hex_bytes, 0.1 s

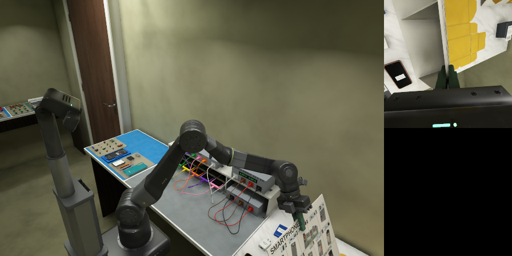R 420 718 652, 31 88 -36, 58 -48 -66, 3. Base. Camera 1013, 0 43 90, 100 -1 0

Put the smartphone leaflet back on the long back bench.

7C57B07BB7FD7718D3F81800800800
